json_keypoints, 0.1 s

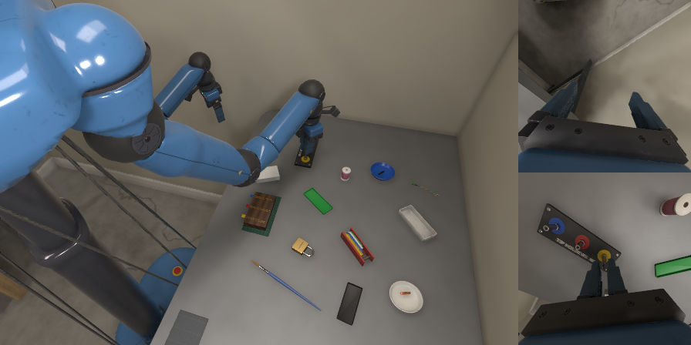R 609 -150 68, -1 0 -100, -27 -96 0, 15. L 526 254 57, 12 1 -99, 24 97 4, 94. Base. Camera -10 -620 834, 42 50 -76, 72 -69 -5
{"right": {"points": [609.4, -149.2, 187.8, 613.5, -132.6, 67.7, 603.9, -166.4, 67.9]}, "left": {"points": [511.6, 252.7, 176.2, 539.5, 309.7, 59.5, 512.6, 199.0, 54.7]}, "base": [0.0, 0.0, 0.000]}

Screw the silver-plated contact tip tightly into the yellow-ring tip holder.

{"right": {"points": [609.0, -148.7, 187.3, 610.0, -131.6, 67.2, 606.7, -166.6, 67.3]}, "left": {"points": [511.6, 252.6, 176.2, 539.5, 309.6, 59.5, 512.5, 198.9, 54.7]}}
